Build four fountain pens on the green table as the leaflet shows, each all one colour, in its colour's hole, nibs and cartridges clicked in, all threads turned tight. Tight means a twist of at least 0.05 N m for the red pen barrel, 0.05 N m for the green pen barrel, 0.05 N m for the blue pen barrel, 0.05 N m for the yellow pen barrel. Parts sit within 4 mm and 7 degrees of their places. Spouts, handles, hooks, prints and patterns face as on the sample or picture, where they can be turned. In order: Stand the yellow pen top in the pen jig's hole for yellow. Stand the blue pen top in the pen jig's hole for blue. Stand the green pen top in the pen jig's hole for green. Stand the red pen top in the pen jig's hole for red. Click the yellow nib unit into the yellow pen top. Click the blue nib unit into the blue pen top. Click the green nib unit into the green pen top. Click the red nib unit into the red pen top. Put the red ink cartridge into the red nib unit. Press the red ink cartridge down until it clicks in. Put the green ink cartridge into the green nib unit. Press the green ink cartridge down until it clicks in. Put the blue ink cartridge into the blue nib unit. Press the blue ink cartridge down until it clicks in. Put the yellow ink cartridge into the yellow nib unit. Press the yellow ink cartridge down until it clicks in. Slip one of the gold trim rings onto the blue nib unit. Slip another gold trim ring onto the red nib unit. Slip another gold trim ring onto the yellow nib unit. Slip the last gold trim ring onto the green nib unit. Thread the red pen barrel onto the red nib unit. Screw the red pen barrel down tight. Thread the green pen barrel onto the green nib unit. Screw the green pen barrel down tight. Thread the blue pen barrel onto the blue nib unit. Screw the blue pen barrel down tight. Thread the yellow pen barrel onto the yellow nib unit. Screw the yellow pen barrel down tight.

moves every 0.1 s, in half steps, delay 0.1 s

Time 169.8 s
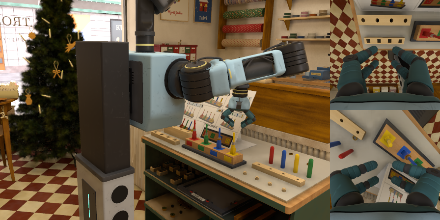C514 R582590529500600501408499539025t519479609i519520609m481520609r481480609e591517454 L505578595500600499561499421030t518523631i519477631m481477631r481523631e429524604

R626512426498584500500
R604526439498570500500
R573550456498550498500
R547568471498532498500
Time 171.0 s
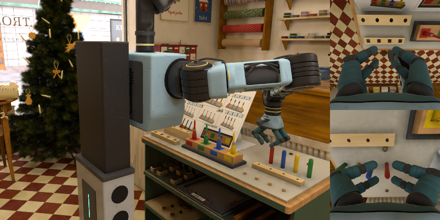C514 R604604517500600500439500579025t519479609i519520609m481520609r481480609e592524445 L505578595500600499561499421030t518523631i519477631m481477631r481523631e429524604

hold
R498508498502500498500
R496520497505502495500
R496540497508502489500e500506498
R496556497510500485500
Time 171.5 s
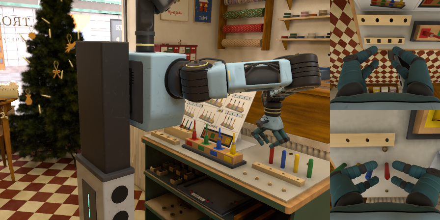C514 R604606517502600502439500579025t519479609i519520609m481520609r481480609e592525444 L505578595500600499561499421030t518523631i519477631m481477631r481523631e429524604

R499566496513500482500
R497568495515500482500
R497564495515500482500
R494558497512500486500e502538488
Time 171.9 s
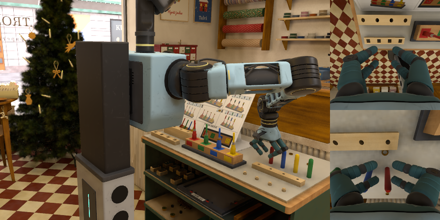C514 R604617516512599508439500580025t519479609i519520609m481520609r481480609e592529443 L505578595500600499561499421030t518523631i519477631m481477631r481523631e429525604

R496546497510500489500
R498532498
R500518498
hold
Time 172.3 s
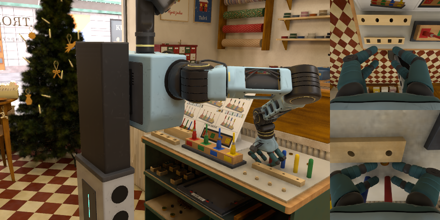C514 R604625516517598513439500579025t519479609i519520609m481520609r481480609e592533442 L505578595500600499561499421030t518523631i519477631m481477631r481523631e429525604

hold
hold
Rt500504500i500496500m500495500r500505500
R498504498500500500500
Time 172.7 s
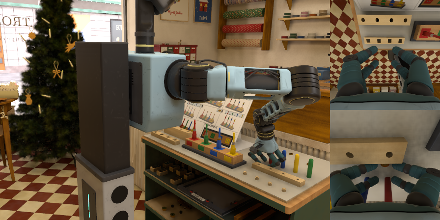C514 R604625516517598513439500579024t519480608i519520608m481520609r481480609e592533443 L505578595500600499561499421030t518523631i519477631m481477631r481523631e429525604

hold
Rt500504501i500496501m500495500r500505500
Rt500504501i500496501m500495500r500505500
Rt500504501i500496501m500495500
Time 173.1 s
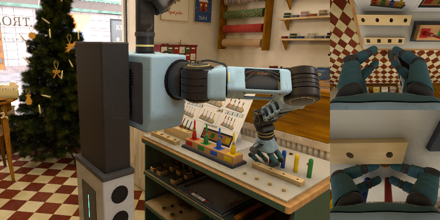C514 R604625516517598513439500579016t519484609i519516609m481514609r481486609e592533443 L505578595500600499561499421030t518523631i519477631m481477631r481523631e429525604

Rt500504500i500496500m500495500r500505500
Rt500505500i500495500m500495500r500505500
Rm500495500
Rt500499500i500501500m500495500r500505500
